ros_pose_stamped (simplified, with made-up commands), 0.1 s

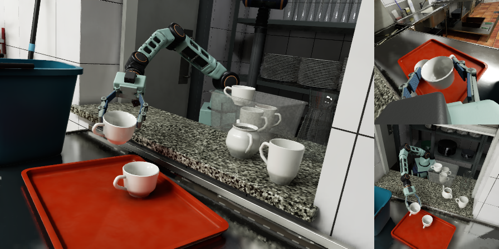R 779 -270 99, 86 14 -49, 18 -98 5, 94. Camera 1609 20 334, -96 -12 -26, -15 98 11
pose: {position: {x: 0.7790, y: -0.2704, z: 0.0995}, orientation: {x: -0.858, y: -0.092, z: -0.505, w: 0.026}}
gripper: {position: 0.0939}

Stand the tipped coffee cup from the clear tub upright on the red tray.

pose: {position: {x: 0.8106, y: -0.3149, z: 0.0685}, orientation: {x: -0.832, y: -0.054, z: -0.552, w: 0.036}}
gripper: {position: 0.0762}
